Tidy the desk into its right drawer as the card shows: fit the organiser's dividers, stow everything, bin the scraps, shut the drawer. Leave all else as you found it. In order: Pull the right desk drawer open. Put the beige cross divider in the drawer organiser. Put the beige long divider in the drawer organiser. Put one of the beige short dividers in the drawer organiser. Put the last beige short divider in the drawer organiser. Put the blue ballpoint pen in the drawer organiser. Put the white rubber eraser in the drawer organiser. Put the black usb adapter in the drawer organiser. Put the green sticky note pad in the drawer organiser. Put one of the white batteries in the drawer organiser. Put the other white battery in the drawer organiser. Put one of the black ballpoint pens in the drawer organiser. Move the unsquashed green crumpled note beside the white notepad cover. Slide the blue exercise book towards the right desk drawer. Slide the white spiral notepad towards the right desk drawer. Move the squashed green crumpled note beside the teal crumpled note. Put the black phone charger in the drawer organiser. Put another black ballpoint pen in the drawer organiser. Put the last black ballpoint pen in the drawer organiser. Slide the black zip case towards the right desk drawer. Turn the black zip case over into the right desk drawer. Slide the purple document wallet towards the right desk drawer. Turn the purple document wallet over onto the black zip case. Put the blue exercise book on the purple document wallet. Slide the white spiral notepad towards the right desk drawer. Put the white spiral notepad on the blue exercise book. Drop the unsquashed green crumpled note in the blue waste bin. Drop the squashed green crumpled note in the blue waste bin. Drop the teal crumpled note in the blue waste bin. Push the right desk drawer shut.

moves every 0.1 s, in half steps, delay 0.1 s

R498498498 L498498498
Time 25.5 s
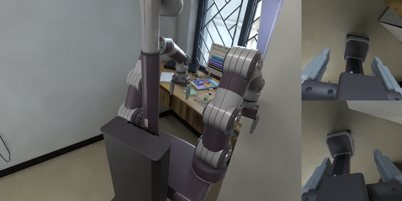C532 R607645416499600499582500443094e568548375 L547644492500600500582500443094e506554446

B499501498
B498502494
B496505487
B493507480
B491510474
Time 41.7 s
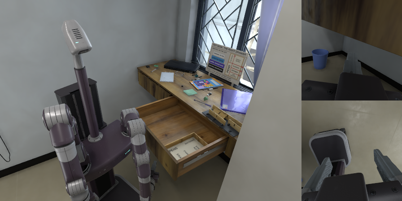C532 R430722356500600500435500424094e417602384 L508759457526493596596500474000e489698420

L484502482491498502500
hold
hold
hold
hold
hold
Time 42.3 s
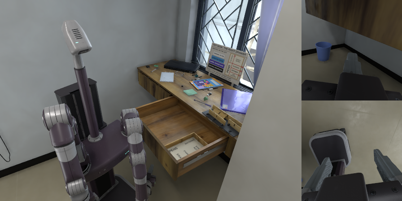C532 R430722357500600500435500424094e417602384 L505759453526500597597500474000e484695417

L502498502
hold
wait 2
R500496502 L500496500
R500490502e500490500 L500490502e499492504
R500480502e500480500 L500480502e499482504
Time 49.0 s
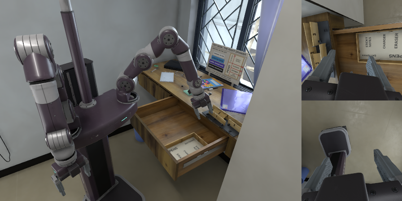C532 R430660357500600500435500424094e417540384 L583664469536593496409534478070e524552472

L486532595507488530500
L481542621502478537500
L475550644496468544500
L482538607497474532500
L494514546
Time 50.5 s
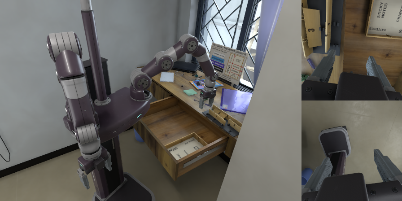C532 R453660364500600500436500423094e436540390 L600677511500600500409500458070e553567498

B517528502
B508513501
hold
hold
hold
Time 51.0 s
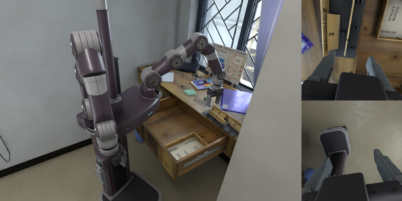C532 R463660367500600500436500423094e450540394 L609676515500600500410500457070e566565503

hold
hold
hold
hold
hold
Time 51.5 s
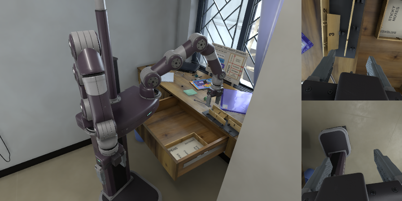C532 R464660367500600500436500423094e450540394 L610677515500600500410500457070e566566503

hold
hold
L511522496500500500460
L522546493500500500460
L527556490500500500460
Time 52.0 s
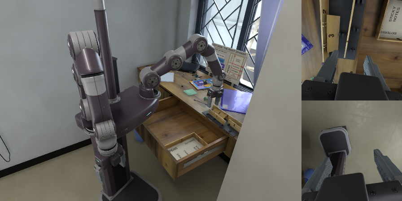C532 R463660367500600500436500423094e450540394 L611680514500600500410500457043e567568503

L525552489500500498487
L514532493
hold
L498498500
hold
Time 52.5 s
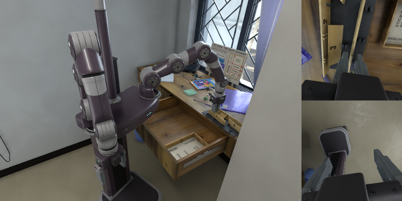C532 R464660367500600500436500423094e450540394 L616689513500600500410500457018e573578503

hold
hold
hold
L496496499
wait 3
L498514500
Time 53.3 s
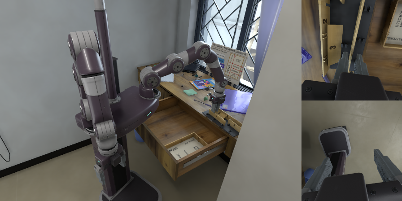C532 R463660367500600500436500423094e450540394 L615689513500600500410500457018e572577503

L498530500
L496534499
L498528500
L498514500
hold
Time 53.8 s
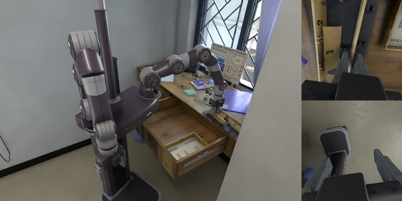C532 R464660367500600500436500423094e450540394 L616695513500600500410500457018e574582503

hold
hold
L498498500500500500483
hold
hold
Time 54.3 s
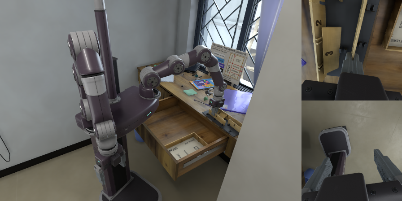C532 R463660367500600500436500423094e450540394 L616696513500600500410500457003e575583503

hold
hold
hold
L498460500
L495426497
L473422484
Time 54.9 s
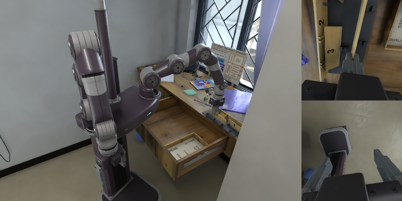C532 R464660367500600500436500423094e450540394 L616691513501600500410501457003e574581503

L446442465500498502500
L419472442500496502500
L398498425500496502500
L389510419500496502500
L385510418500494502500
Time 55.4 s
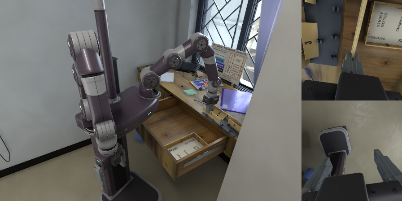C532 R463660367500600500436500423094e450540394 L598683499501600501411501455003e566565496

L385510418498494502500
L385512420498494502500
L394526425500494502500
L406542434
L438562459500498500500
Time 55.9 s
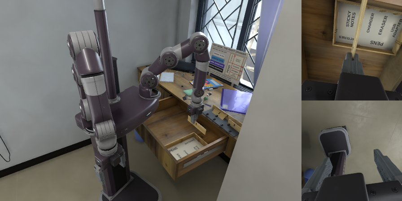C532 R463660367500600500436500423094e450540394 L569688479500600500413500450003e562561481

L468578478
L487588493
L496590499
Re500500498 L498590502e523596497
L496582501
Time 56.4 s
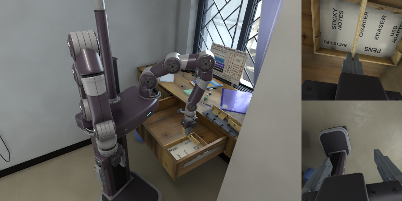C532 R463660367500600500436500423094e450540394 L563710474500600500414500450003e572581472

L496550501
L498516502
hold
L498498500
L498500500
L498506500495500497500
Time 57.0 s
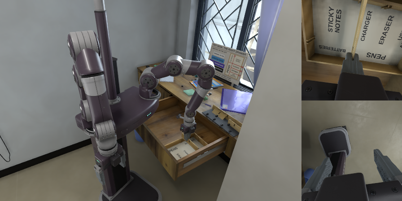C532 R463660367500600500436500423094e450540394 L563719474500600500414500450003e574593472

L498512498489500493500
L498512498
L500512500497500497500
L500508500
L500504500
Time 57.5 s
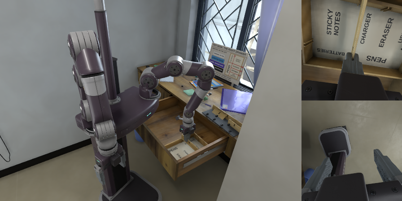C532 R463660367500600500436500423094e450540394 L563722474503600495414500450003e575597474

L502502502
hold
L497502503
L493502505502502500500
L493502503504502501500
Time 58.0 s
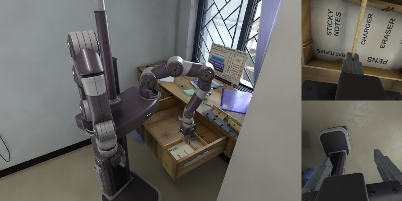C532 R463660367500600500436500423094e450540394 L563723474504600495414500450003e575598475

L496502501505500503500
hold
L498500502503498503500
L500502502
L500502502502498500500
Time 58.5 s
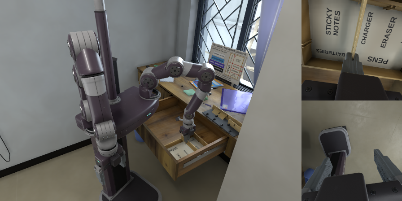C532 R463660367500600500436500423094e450540394 L563724474502600498414501450003e575598473

L500502500502498500500
L498502498502500500500
hold
hold
hold
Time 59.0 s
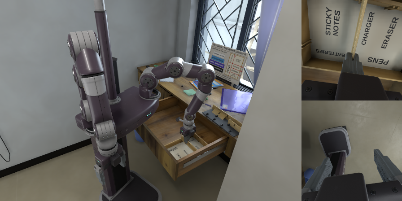C532 R463660367500600500436500423094e450540394 L563725474501600500414501449003e575599471

L498510500498500500500
L498522500497502497500
L500526500
L500524500
L498520500
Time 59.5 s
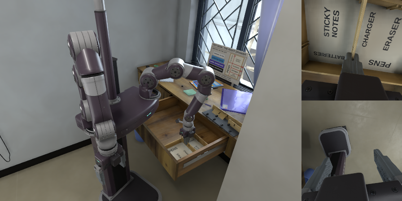C532 R463660367500600500436500423094e450540394 L563729474502600498414501450003e575603472

L498516500
L498512500
L500508500
L500506502498500500500
hold
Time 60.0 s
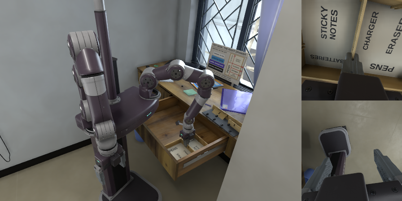C532 R463660367500600500436500423094e450540394 L563733474502600499414501450003e576607472

hold
hold
Re500500498 Le493504503
Le485502503
Le481502504
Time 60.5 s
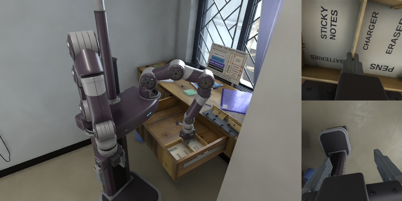C532 R463660367500600500436500423094e451540394 L563733474502600499414501450003e575607472

Re500500498 L498504502498500500517e476502505
Le478500507
L498500502
L500474500
L502444500
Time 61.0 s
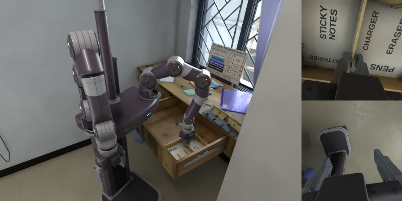C532 R463660367500600500436500423094e451540393 L563733474502600498414500450020e572607473

L512412511503500503500
L525384526505502507500
L534390532504502509500
Re500500498 L540408532502502509500e467414536
L542422530502502509500
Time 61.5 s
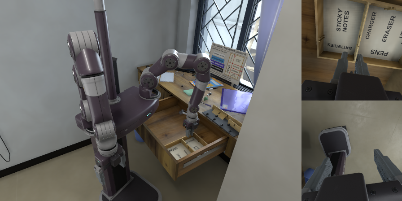C532 R463660367500600500436500423094e451540393 L568711478499600500413499450020e568584478

L544424531502500509540
L570418545503500507540
L606406559501502504535
L633412575500504500500
L643430584498502498500
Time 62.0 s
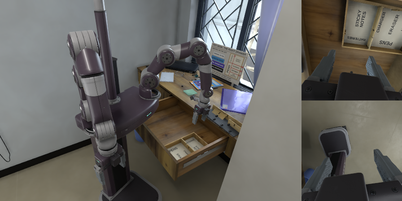C532 R463660367500600500436500423094e451540393 L585689489493600501413495451070e562568488

L649450592500502492500
L649466594499504487500
L601480568
L542490530501500494500
L507494506
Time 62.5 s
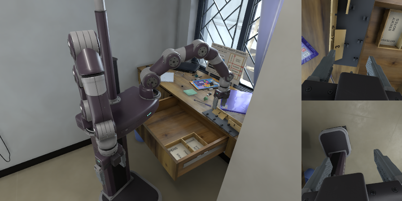C532 R464660367500600500436500423094e451540393 L621677510498600499411498454070e569575500

hold
hold
hold
hold
L500500502
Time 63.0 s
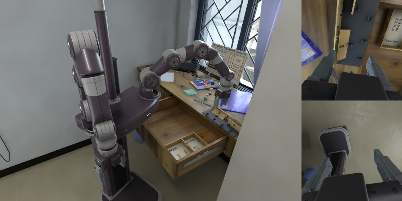C532 R463660367500600500436500423094e451540393 L622676511500600500411500454070e569575500

hold
hold
hold
B506503501
B516507502
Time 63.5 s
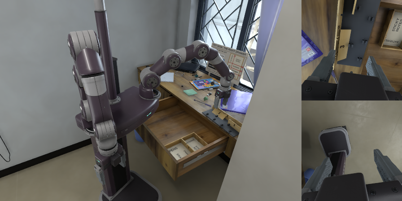C532 R463660367500600500436500423094e451540393 L622677511500600500411500454070e569576500

B523509503
B519508503
hold
hold
hold
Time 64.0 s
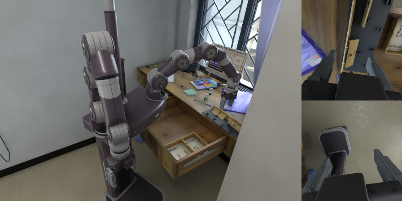C532 R474660364499600500437499423094e459540391 L631678509499600500412499453070e577576499

hold
hold
hold
hold
hold
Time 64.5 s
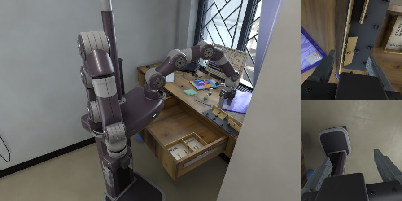C532 R472660365500600500437500423094e459540391 L630677510500600500412500453070e577576499

hold
L513518489500500500460
L534542475500500500460
L544556467500502500466
L542550471
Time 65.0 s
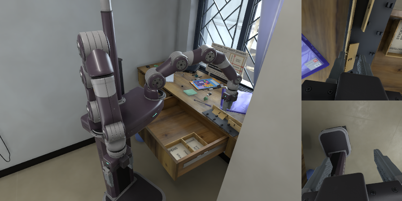C532 R472660365500600500437500423094e459540391 L634682507499600500412499453030e580581497

L525530481
L506508493499500496500
hold
hold
hold
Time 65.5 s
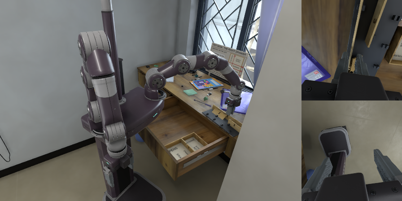C532 R472660365500600500437500423094e459540391 L638688504500600500411500454018e584589495

hold
L500498500
hold
hold
hold
hold
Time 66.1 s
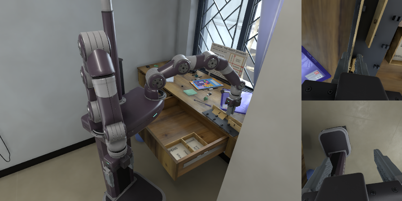C532 R472660365500600500437500423094e459540391 L639688504501600500411500454018e584589495

L496496499
hold
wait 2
L498508500
L498520498
L498526498
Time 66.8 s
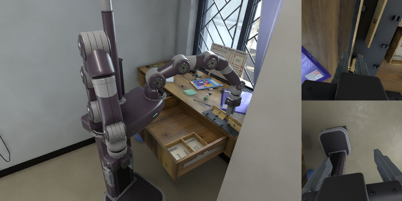C532 R472660365500600500437500423094e459540391 L639689504501600500411500454018e584590495

L498524500
L496520499
L492516498
hold
L496500499
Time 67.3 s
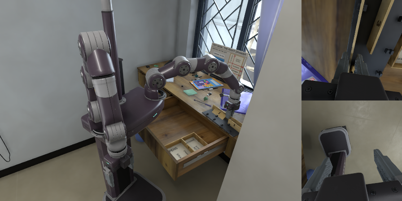C532 R472660365500600500437500423094e459540391 L638695503500600500411500454018e585594495

hold
L496498499500500500482
hold
hold
hold
